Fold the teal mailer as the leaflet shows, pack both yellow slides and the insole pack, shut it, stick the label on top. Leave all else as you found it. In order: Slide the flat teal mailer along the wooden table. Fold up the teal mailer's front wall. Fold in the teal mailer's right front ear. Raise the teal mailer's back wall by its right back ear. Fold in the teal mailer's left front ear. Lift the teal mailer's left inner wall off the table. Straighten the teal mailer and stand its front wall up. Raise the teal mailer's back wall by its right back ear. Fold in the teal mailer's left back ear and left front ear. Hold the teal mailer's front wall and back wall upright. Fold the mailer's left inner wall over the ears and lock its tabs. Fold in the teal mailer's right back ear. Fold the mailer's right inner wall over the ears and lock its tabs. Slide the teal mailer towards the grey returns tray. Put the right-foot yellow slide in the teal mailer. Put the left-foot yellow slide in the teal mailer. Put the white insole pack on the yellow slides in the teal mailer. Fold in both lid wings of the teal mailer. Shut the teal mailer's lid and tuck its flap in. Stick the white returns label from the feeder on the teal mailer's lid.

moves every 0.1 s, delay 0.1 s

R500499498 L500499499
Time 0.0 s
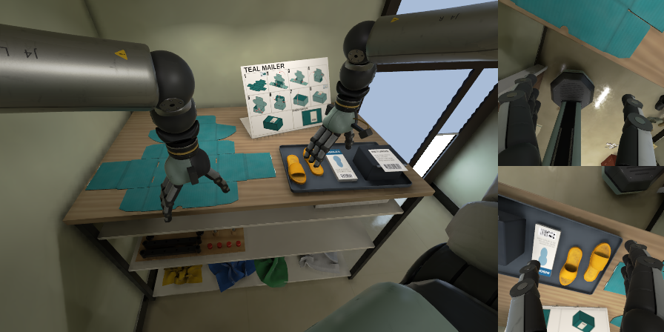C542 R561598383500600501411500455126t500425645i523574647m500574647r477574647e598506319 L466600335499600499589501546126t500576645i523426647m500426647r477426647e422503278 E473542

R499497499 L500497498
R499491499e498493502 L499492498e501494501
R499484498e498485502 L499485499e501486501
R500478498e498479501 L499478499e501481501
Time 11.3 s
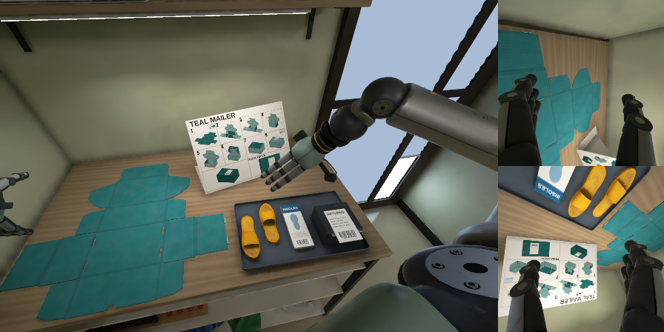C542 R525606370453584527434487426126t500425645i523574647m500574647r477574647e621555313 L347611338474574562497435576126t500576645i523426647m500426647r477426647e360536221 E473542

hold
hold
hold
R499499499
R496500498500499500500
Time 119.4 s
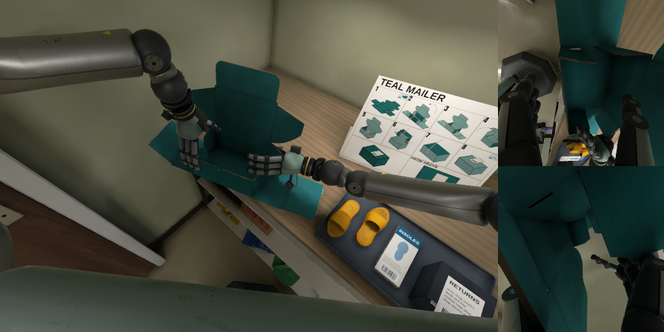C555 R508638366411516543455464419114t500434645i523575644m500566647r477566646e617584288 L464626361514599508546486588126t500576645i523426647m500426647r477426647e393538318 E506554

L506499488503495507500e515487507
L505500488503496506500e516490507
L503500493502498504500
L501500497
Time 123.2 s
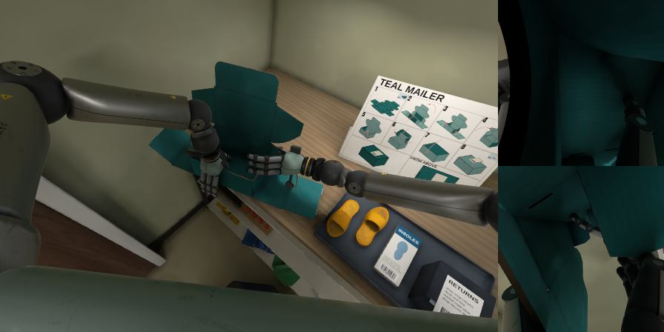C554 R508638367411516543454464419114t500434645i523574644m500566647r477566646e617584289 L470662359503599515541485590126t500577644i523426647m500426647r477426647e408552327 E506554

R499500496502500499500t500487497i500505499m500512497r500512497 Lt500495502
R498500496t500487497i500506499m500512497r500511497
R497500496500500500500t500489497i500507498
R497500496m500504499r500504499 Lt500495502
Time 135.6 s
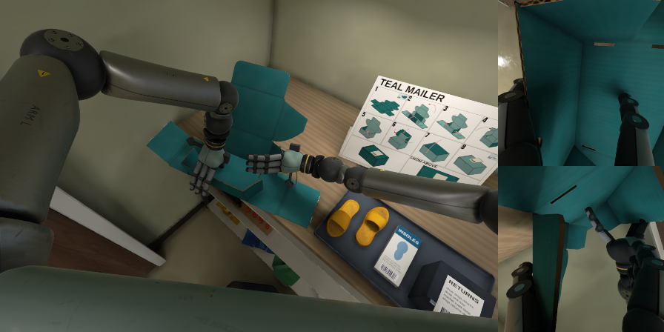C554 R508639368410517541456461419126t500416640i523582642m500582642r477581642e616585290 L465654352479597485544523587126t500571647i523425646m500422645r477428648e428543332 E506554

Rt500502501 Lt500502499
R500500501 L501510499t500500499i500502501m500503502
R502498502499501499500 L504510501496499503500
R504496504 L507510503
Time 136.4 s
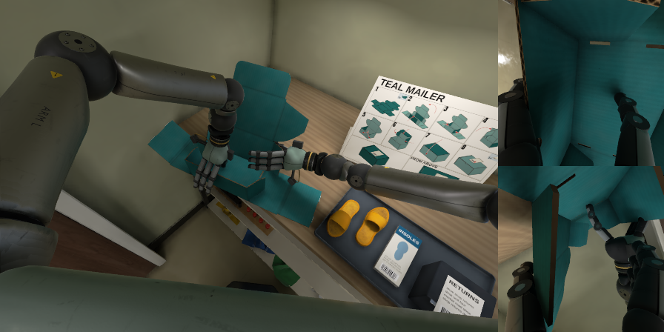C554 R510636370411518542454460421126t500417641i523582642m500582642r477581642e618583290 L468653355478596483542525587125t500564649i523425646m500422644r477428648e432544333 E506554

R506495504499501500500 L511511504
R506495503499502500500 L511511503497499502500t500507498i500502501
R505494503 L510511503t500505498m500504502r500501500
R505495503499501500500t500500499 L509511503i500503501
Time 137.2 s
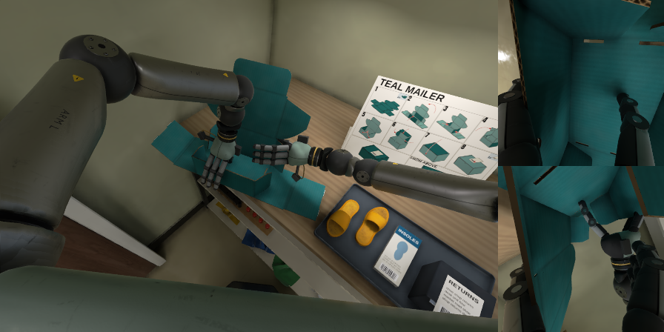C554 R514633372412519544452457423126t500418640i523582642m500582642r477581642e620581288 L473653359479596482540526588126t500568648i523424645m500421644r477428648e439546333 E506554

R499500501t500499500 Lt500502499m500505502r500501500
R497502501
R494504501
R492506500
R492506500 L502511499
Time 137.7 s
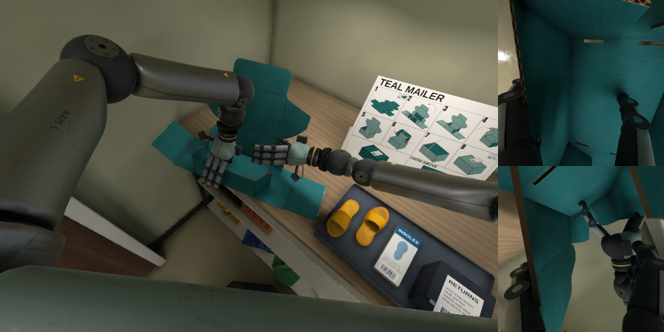C554 R513634373412519544452457423126t500416640i523582642m500582642r477581642e619581289 L473653359478596482540526588126t500568647i523424645m500422644r477429648e439546334 E506554

R496503499t500501501 L504511501
R500500499 L506511503
R502499499500499500500 L507511504498500502500
R502499499501499500500 L507511505
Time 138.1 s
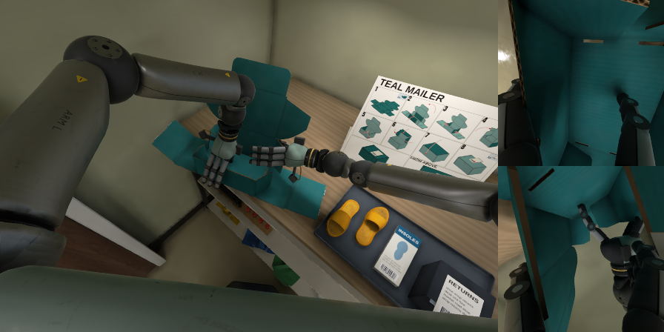C554 R512635373412519544452458423126t500415640i523582642m500582642r477581642e618582289 L474653360479596482540526588126t500568647i523423645m500422644r477429648e441546334 E506554

R502499499501499500500t500502502 L507511505
R502499499t500502502 L506511504
Rt500503502 L504511502
hold
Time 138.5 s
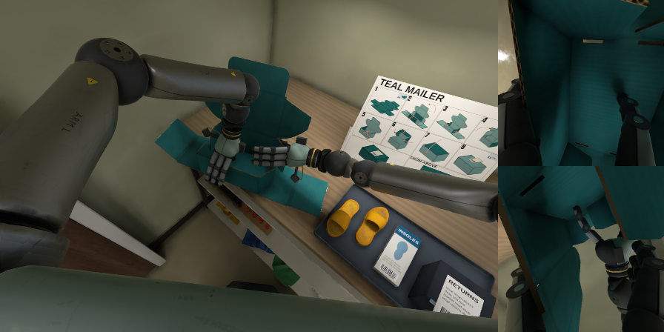C554 R513634372412519544453459422126t500415640i523582642m500582642r477581642e619581289 L476653362478596482540525588126t500568647i523423645m500421644r477429648e444547334 E506554

Rt500503501
Rt500503501
R498500500
R498501498501499500500 L499511497
R498501495 L498511496
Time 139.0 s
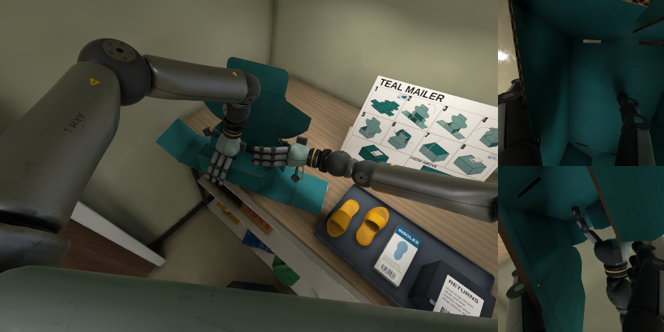C554 R513634372412519544453459422126t500418641i523582642m500582642r477581642e619581289 L476653362478596482540525588126t500568647i523423645m500421644r477429648e445547334 E506554

R498501494501499500500t500501500 L497511495
R498501494 L496511494
R498501494501499500500 L496511493
R498501494t500499500 L496510494
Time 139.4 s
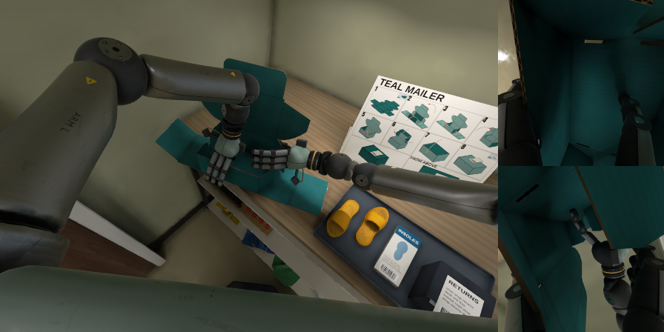C554 R512635369411518543454460421126t500418641i523582642m500582642r477581642e619582287 L476653361478596482540525588126t500571646i523424645m500422644r477429648e443547333 E506554

R498501494501499500500 L496510495
R498500494
hold
Rt500502501
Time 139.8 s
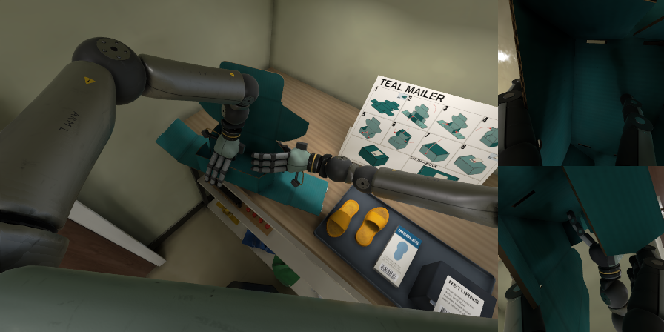C554 R512635367411517542455461420126t500416640i523582642m500582642r477581642e620582286 L475653360478596482540526588126t500573646i523424645m500422644r477429648e442546333 E506554

Li500503501
hold
R499501500t500502501
R499505500e498500503 Lt500498501i500501501m500503502
R499508500 Lr500499500
R500509500 Lt500499501i500500501m500502502
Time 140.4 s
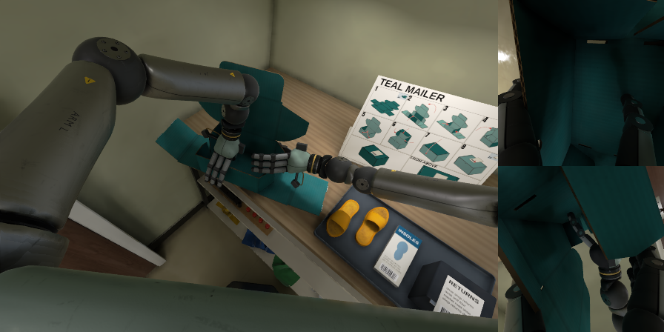C554 R512636367411518542455461420126t500417640i523582642m500582642r477581642e620581287 L475653360478596482540526588126t500574645i523425645m500422644r477429648e443546333 E506554

R500509500 Lt500497501i500502501m500504502
R498507500 Lr500501500
R497506501500500499500
R496507501i500498501
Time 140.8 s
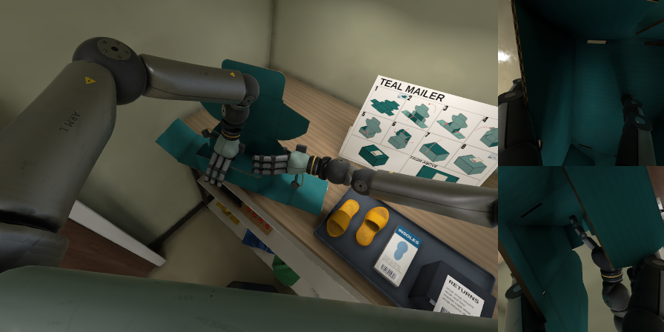C554 R512638367411517542455461420126t500417640i523584641m500582642r477581642e619583287 L475653361478596482540526588126t500574645i523425646m500422644r477429648e443546333 E506554

R495507501i500497501
R495508500i500495502 Lt500498501
R494508500 Li500501500r500499500
R495508499i500497501r500501499 Lm500502501
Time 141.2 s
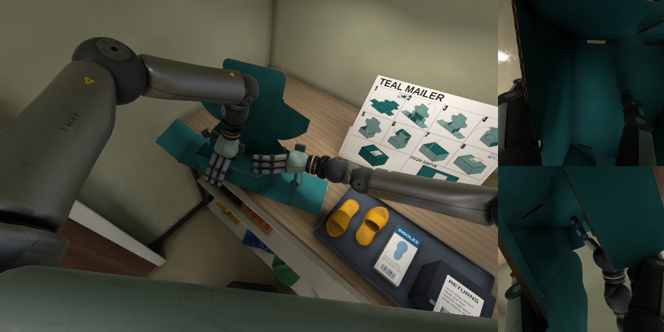C554 R512639368411518542455460420126t500417640i523584640m500582642r477581642e618583288 L475653361478596482540526588126t500574645i523425646m500422644r477429648e442546334 E506554

Rt500505502i500496502m500498501r500499500 Lt500499501r500499500
Rt500506503r500499501 Li500499500r500499499
Rm500497501 Lt500500501
R496506498
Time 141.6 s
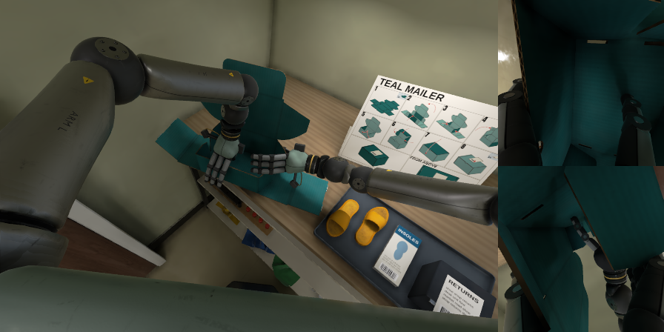C554 R512639368411519542454460421126t500418641i523585640m500580643r477581642e618583289 L475653361478596482540525588126t500574646i523425645m500422644r477428647e442546334 E506554

R496502497 Lt500498501i500502501r500500501
R496497497 Lt500497501m500503502r500501501
R497493498 Li500503501
R497491498 Lt500496501m500504502
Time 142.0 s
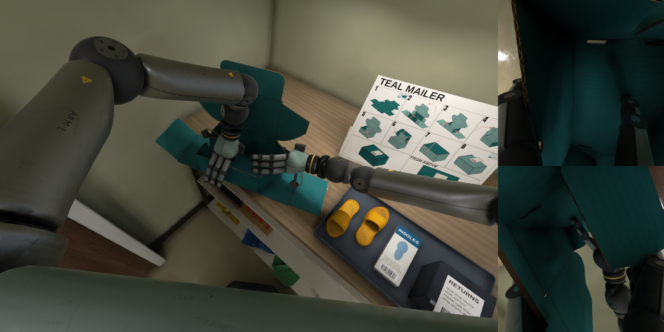C554 R512638367411519541454460421126t500419641i523582642m500578643r477581643e619582288 L475653360478596483540525588126t500573646i523424646m500422644r477428647e442546333 E506554

R498492497
R499495495 Lt500499500m500503501
R500497495 Li500499500
R500499496t500497499i500501500m500503499r500501500 Lt500500499m500501501r500499500
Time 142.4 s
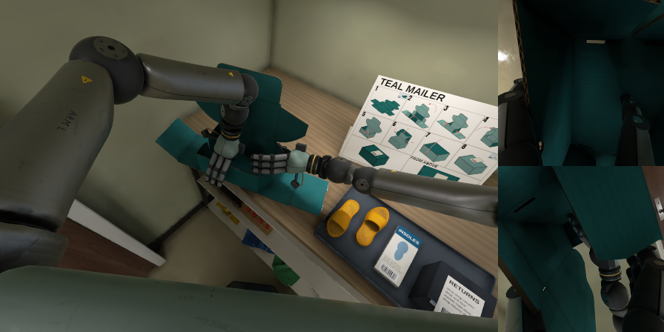C554 R512636366411518542455461420126t500420642i523581642m500578643r477580643e620582287 L475653360478596483540525588126t500573646i523426646m500423645r477428648e442546333 E506554

Rt500496498
R499500499t500496498 Lt500499501
Lt500498501i500501501m500503501r500501500
R499500500 L499500500500500500500
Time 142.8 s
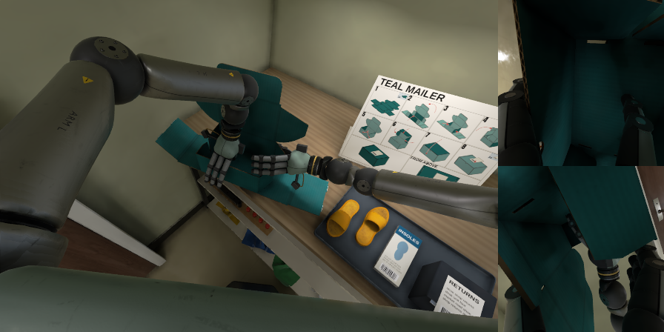C554 R512636365411518542455462419126t500416640i523582642m500581643r477582643e621581286 L475653360478596482540525588126t500574645i523424646m500422645r477427648e442546333 E506554

hold
hold
Rt500501501 Li500502501m500502501
Rt500502501
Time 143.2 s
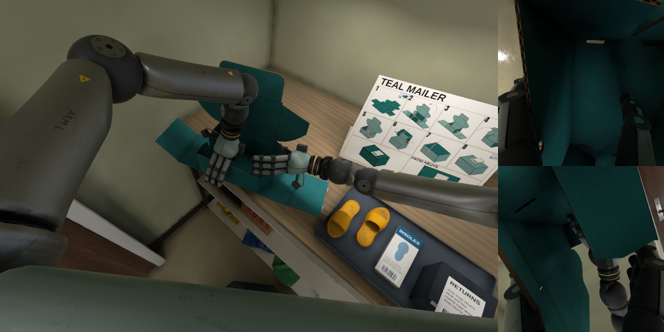C555 R512636365411518542455462420126t500415639i523582642m500581643r477582643e621581285 L475653360479596483540525588126t500572646i523424646m500424645r477428648e441546332 E506554

R499501498 Lt500503499m500502502r500497499
R499503497t500503502 Lm500502501
R499506496500499501500t500503502 Li500501500m500503502r500497499
R498508497 Lt500502499i500501500
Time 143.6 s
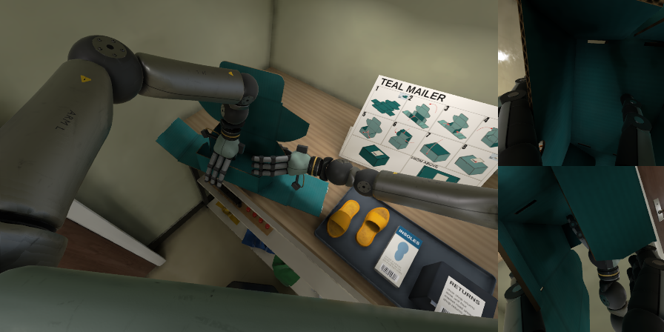C555 R513636364411518542455462419126t500415640i523582642m500581643r477582643e621581285 L475653360478596482540525588126t500574646i523426647m500425646r477426647e442546333 E506554

R497507499t500504502 Lr500500499
R496506499 Lm500503501r500501500
R495507499i500499501
R494508499
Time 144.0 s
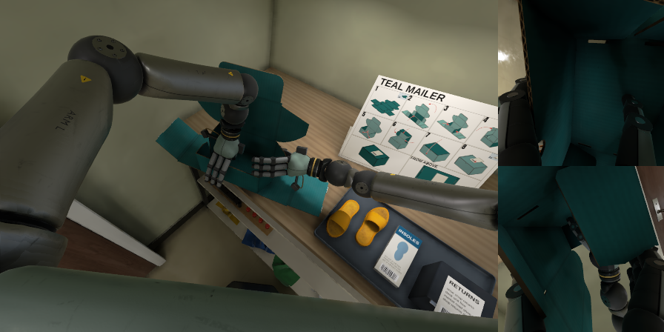C555 R512638365410517541456461419126t500417640i523584641m500581643r477582643e620583286 L475653360478596482540525588126t500575645i523427647m500426647r477426646e441546333 E506554

R493508499501500499500t500503502i500496502 Li500499500
R492509499
R492509498i500494504
Ri500492504 Lr500499500
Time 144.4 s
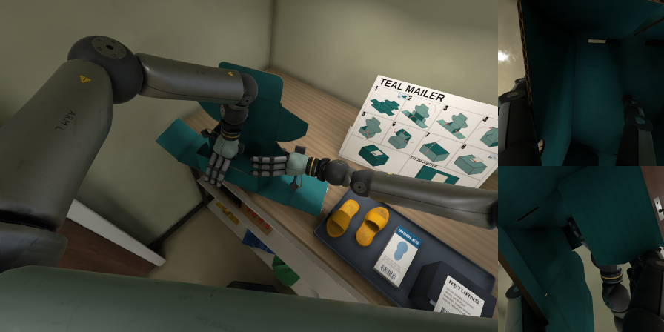C555 R511638366411517541455460420126t500416640i523586639m500581643r477582643e619584287 L475653360479596482540525588126t500576645i523425647m500426647r477426647e441546333 E506554

R493508497t500504502i500491505 Li500501500
Ri500490505
Rt500505502i500489505
Ri500488506 Lr500501500
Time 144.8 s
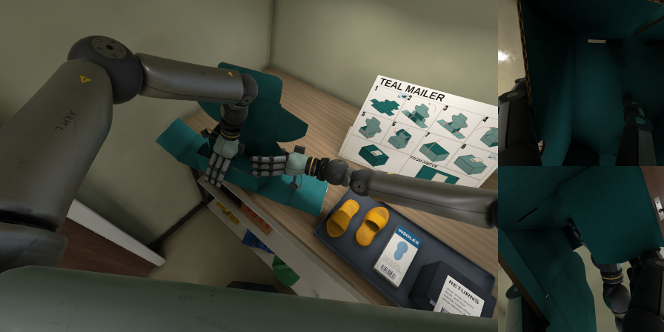C555 R511639366411517541455459420126t500416640i523586640m500581643r477582643e618584287 L475653360479596482540525588126t500576645i523426647m500426647r477425646e441546333 E506554

R494508496i500488506
R495509496i500487506
R495509495i500486507
R495510495
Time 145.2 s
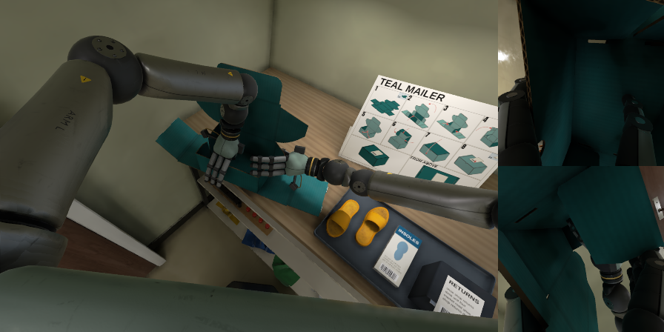C555 R511639366410517541456459420126t500418641i523585640m500581643r477582643e618584287 L475653360479596482540525588126t500576645i523426647m500426647r477426646e441546333 E506554

Rt500502502i500485507
hold
R496510496
Ri500484507
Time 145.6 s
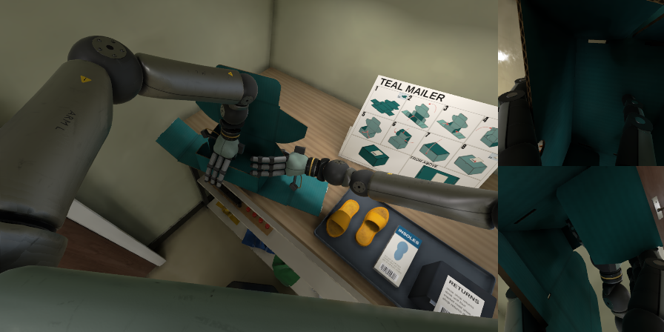C554 R511639365410517541456458420126t500416641i523584641m500581643r477582643e619584287 L475653360478596482540525588126t500576645i523426647m500426647r477426646e441546333 E506554

hold
hold
R495511496i500483507
hold
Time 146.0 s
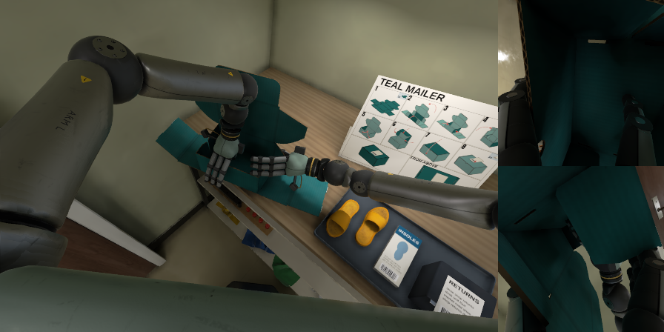C555 R511639365410517541456458420126t500417641i523583641m500581643r477582643e619584287 L475653360478596482540525588126t500576645i523426647m500426647r477426646e441546333 E506554

hold
Ri500483507
Ri500482507
Rt500504501
hold
Ri500481507
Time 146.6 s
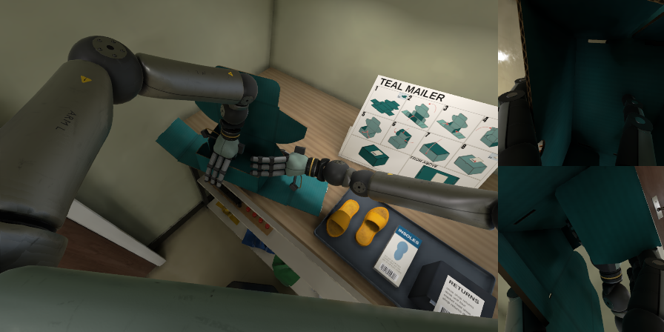C554 R511639365410517540456458420126t500417641i523583642m500581643r477582643e619584287 L475653360478596482540525588126t500576645i523426647m500426647r477426646e441546333 E506554

R496511497t500502501 L499497499
L498490497e502487499
Rt500501501 L496485495e498483499
Ri500480507 L496484494m500499500e495486499
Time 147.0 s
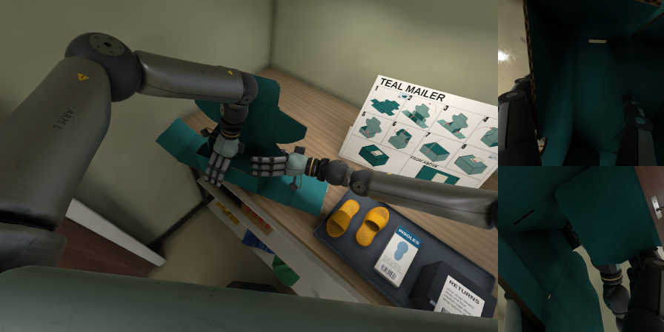C555 R511638365410517540457458420126t500418641i523583641m500581643r477582643e619584286 L475651360478596482540525588126t500576645i523426647m500427647r477426646e441543333 E506554

L496488496e497490499
Ri500479508
L499499499
hold
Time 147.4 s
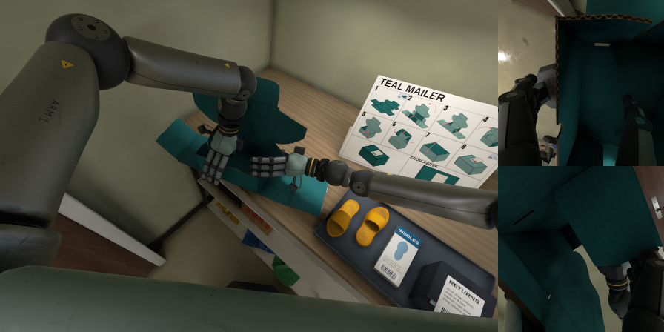C554 R511639365410517540457458420126t500417640i523583641m500581643r477582643e619584287 L474646358478596483540525588126t500576645i523426647m500426647r477426646e439539333 E506554

Ri500478509
Ri500477509
L498500500
Ri500477509 L497500500
Rt500502502i500476509
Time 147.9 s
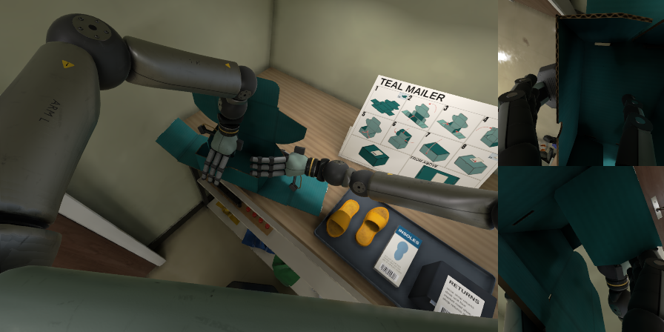C555 R511639365410517540457458420126t500417640i523583641m500581643r477582643e619584287 L474646358478596482540525588126t500576645i523426647m500426647r477426646e439539333 E506554

hold
L498500500
hold
Ri500476509 L497497499501500499500t500498500i500502500m500502500r500502500
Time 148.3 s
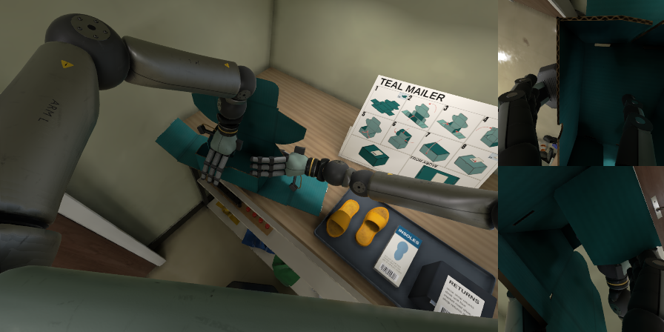C555 R511639365410517540457457420126t500416640i523583642m500581643r477582643e619584287 L474646358478596482540525588126t500576645i523426647m500426647r477426646e439539332 E506554

L493484498507500495500t500494500i500506500m500506500r500506500
Ri500475509 L489471496512500490500t500491500i500509500m500509499r500509500
Rt500503501 L487466495514501488500t500489500i500510500m500510499r500510500
L486467495514501488500t500490500i500510500m500510500r500511500
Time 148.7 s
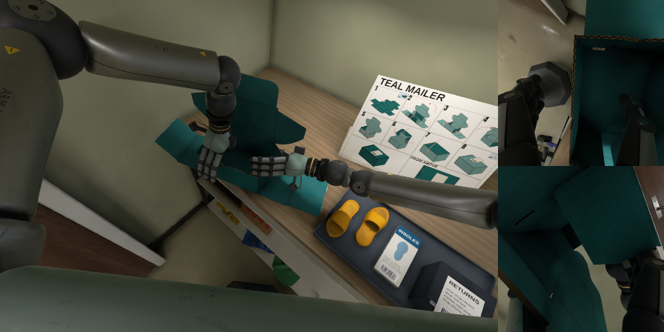C555 R511639365410516540457457420126t500417641i523582642m500581643r477582643e618584286 L471638357487599494542511590117t500569645i523434647m500434647r477434647e426533330 E506554

Rt500503501 L484470498514500489500t500492500i500511500m500510500r500511500
Rt500503501 L482474501513498489500t500494500i500511500m500511500r500511500
Ri500482506 L479480503509491490500t500494500i500511500m500511500r500511500
Ri500484505 L476486505504483492500t500494500i500511500m500511500r500512500
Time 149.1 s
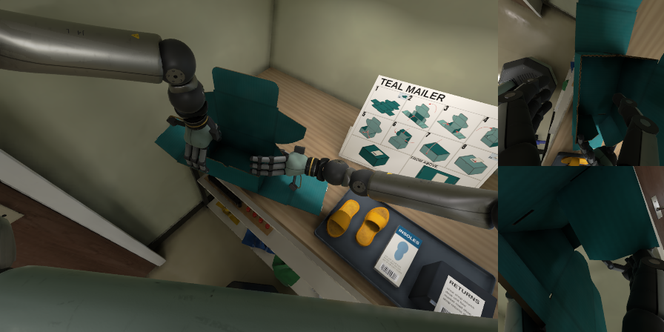C555 R511638365410517540457457421126t500418641i523575645m500581643r477582643e619584287 L465626357504599515539485591096t500560646i523446647m500446647r477447647e403527321 E506554

Ri500486505 L474490509501479492500t500493499i500511500m500511500r500512500
Rt500501501i500488505 L472493511501478492500t500492499i500511500m500512500r500512500e473504482
Ri500489504 L470495511501478492500t500491500i500512500m500512500r500511500
Ri500490504 L469495511501479493500t500490500i500512500m500512500r500512500
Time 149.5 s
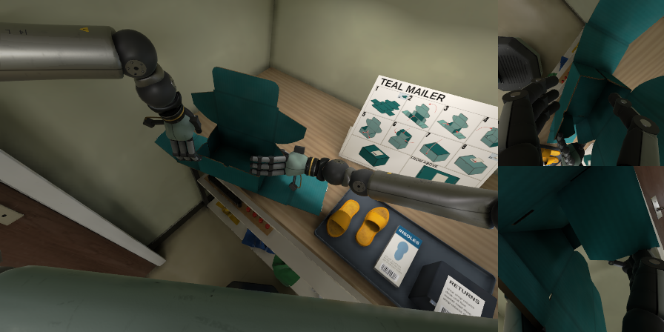C555 R511638365410517540457457421126t500418641i523576645m500581643r477582643e619584287 L454622361510598520508479598075t500552645i523459647m500459647r477460647e388528312 E506554

Ri500490504 L469495511501479493500t500490500i500512500m500512500r500512500
Ri500491504 L471496511502479492500t500490500i500512500m500512500r500512500
Ri500491504 L472498510502479492500t500490500i500512500m500512500r500512500
Rt500501501i500491504 L473500509502479492500t500489500i500512500m500512500r500512500
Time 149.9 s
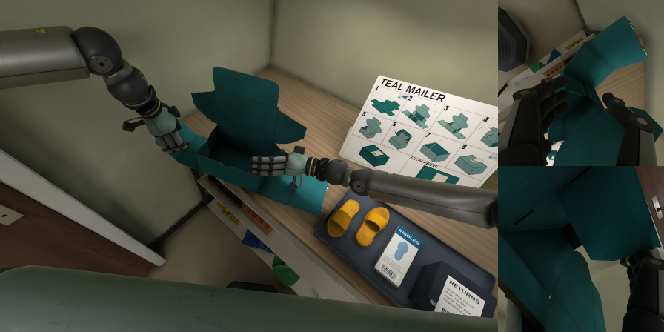C555 R511638365410517540457457421126t500417641i523579644m500581643r477582643e619584287 L442620366514596526474478594051t500542645i523473647m500473647r477474647e378532304 E506554

Ri500491504 L474504507502479492500t500489500i500506500m500506500r500506500
L476510505504480490500t500488500i500506500m500506500r500505500
Rt500502501i500490504 L478515503508483488500t500487500
Ri500490504 L480519500510486487500t500487500
